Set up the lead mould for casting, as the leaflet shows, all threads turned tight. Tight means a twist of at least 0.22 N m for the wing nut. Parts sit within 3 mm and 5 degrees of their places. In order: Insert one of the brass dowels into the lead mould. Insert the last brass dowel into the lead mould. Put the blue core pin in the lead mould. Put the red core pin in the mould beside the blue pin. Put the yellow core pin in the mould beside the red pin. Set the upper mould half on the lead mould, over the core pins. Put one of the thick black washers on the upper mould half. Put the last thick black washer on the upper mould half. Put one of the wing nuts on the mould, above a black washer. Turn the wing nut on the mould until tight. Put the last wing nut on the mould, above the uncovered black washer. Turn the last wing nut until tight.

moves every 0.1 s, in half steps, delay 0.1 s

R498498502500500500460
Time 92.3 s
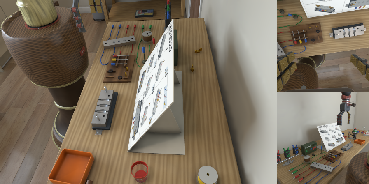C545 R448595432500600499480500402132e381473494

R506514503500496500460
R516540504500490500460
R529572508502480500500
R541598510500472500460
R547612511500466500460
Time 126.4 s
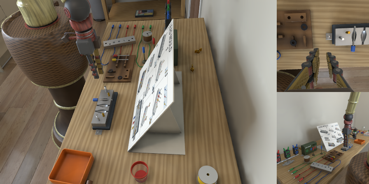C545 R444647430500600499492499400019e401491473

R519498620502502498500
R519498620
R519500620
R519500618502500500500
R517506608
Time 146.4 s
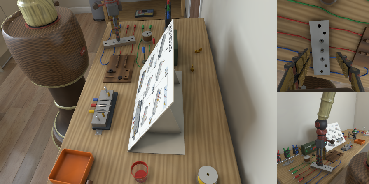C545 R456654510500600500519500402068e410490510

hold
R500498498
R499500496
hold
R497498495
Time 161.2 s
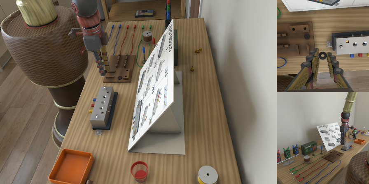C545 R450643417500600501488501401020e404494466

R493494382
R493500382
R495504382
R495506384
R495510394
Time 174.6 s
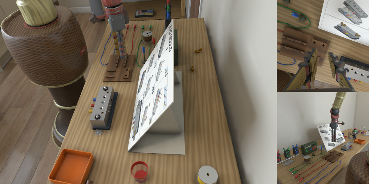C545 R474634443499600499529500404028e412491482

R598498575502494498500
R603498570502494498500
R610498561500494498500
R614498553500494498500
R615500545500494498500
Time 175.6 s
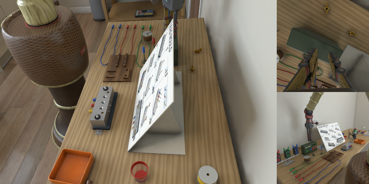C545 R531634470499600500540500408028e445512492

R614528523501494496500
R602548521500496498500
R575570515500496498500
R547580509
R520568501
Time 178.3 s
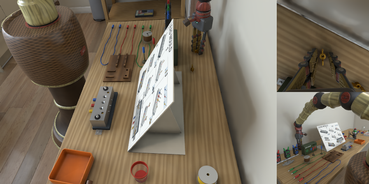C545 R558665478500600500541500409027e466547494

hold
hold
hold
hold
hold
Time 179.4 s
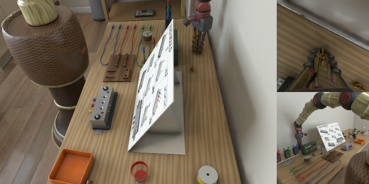C545 R558665478500600500541500409014e465547494

R480402497
R460386496
R436388495
R410406491
R391428488502498502500
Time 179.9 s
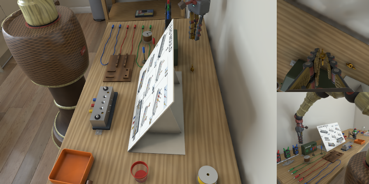C545 R549640478501600499541499409014e453521494

R376456488
R371474487
R367488481500498502500
R371494473
R373498457
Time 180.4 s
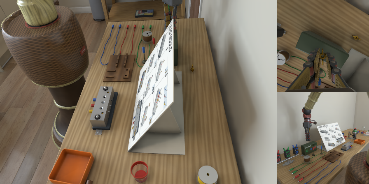C545 R522632475501600500542499409014e436503494

R379498444
R387498429502498502500
R395498418
R402498409500498502500
R409498402498498502500
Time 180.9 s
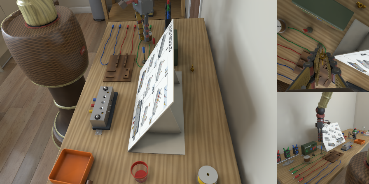C545 R490632458501600501544500410014e416492487

R412500398
R416500397500498502500
R418504395500498502500
R421508393498498502500
R420518395498498502500
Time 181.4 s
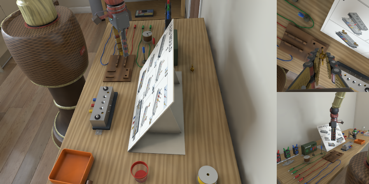C545 R469633432500600501545501411014e407491475

R422524400
R430540411498498502500
R444550427
R464552456
R483542479
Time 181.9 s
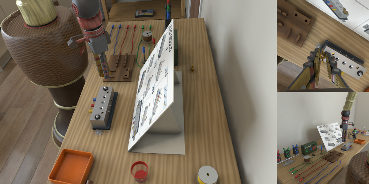C545 R453641411500600501547501411014e405495464

R493524495
hold
hold
hold
hold
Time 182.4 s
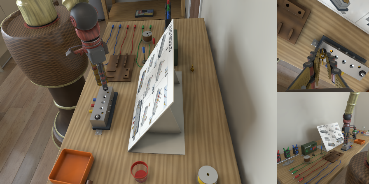C545 R451647409500600500547500411014e406499460

hold
hold
R501498504
hold
hold
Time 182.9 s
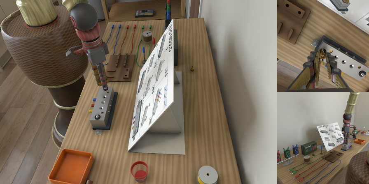C545 R451647409499600500547500411014e406499460

hold
R499502504
R499508504
R499510504
R500506502
R498504502
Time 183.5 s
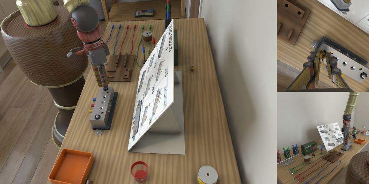C545 R452649409499600500547500411014e407500460

R498504502
R498502502
hold
hold
R498496502500546500500
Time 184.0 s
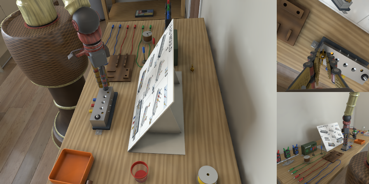C545 R452651409500600500547500412013e407501459

R497496504498594500500
R497496504498618500500
R497496504500618500500
R497496504500620500500
R499496504500620500500
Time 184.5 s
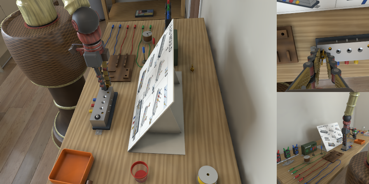C545 R451651409500600500467500406013e407501459

R499496504500620500500
R499496504500620500500
R499496504500620502500
R499496504500612502511
R499496504500574500500
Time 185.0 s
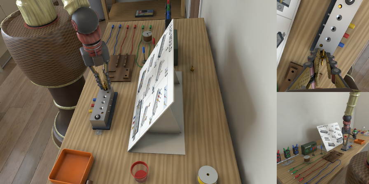C545 R451651409500600500402500481013e407501459

hold
hold
R499496504500500500500
hold
hold
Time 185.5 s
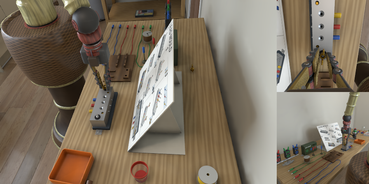C545 R452651409500600500400500504024e407501459

hold
R498494500
R500476500
R502458500500500500476
R519462495
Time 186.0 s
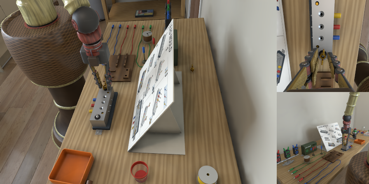C545 R452650409500600500400500504024e407500460

R534482491
R531496492
R515500496
hold
hold
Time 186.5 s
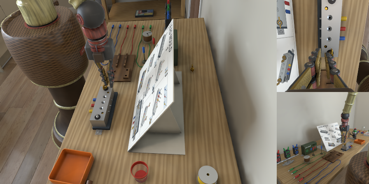C545 R457645407500600501400500504001e408500460

hold
hold
hold
R500512502
R498522500
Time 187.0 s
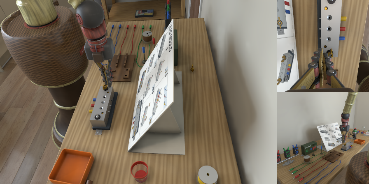C545 R457645407500600500400500504000e408500460

R493520491
R487504478
R466496469
R447496472
R446496496
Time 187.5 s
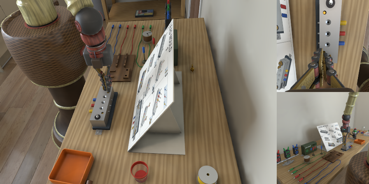C545 R453649402500600501400500504000e407502456

R456496526
R475496559
R493498576
R509498578
R522496558
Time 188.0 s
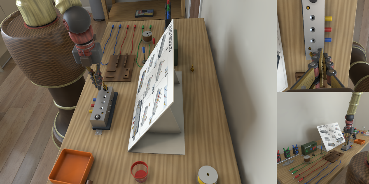C545 R446649412500600500400500504000e404497463

R539498522
R552500489
R552498461
R536496445
R505496438
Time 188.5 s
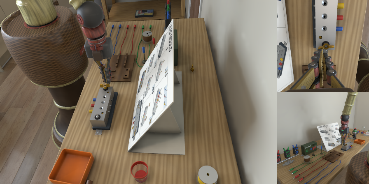C545 R457649412499600500400499504000e410501460

R476496442
R452494455
R439496477
R448498511
R468498542
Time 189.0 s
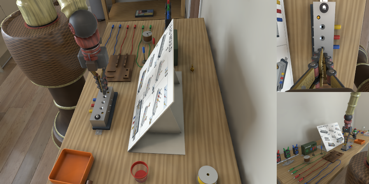C545 R449649401501600501400501504000e405501456

R486498567
R497498578
R514496569
R530496545
R547498511
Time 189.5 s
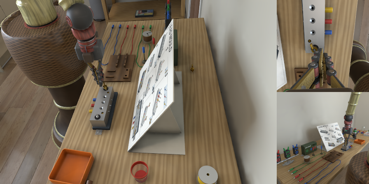C545 R448649416500600500400500504000e405497464

R556500480
R547498454
R525496441
R493496436
R466496444
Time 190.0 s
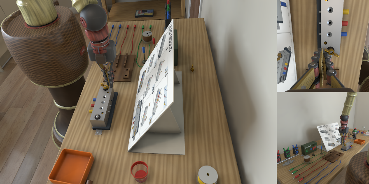C545 R458650408499600501400499504000e410502458

R445494464
R437498489
R454498522
R476498553
R493496576
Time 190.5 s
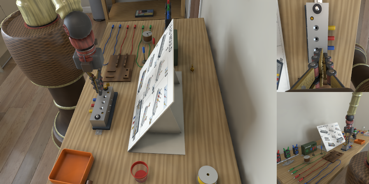C545 R447650402500600501400500504000e404501456

R500496583
R521496562
R540498532
R553500494
R555498468
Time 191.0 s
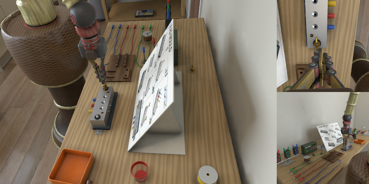C545 R451650417500600500400500504000e408499463

R540498445
R515496438
R480496441
R459494448
R441496473
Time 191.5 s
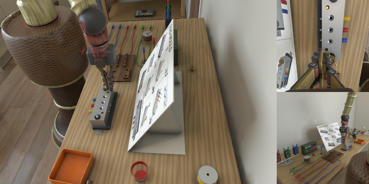C545 R457650405500600501400500504000e410503457

R437498499
R458496536
R483496564
R501498579
R505498578
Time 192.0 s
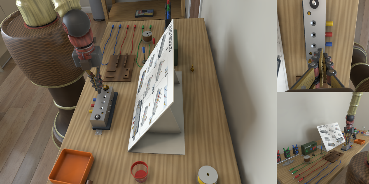C545 R446650408500600500400500504000e404499460

R511498550
R513496522
R510484503
R507472495500500500530
R512474471
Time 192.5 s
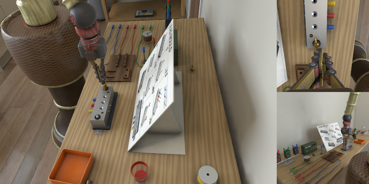C545 R448649417500600500400500504000e405497464

R519486450
R516496458
R507498481
hold
hold
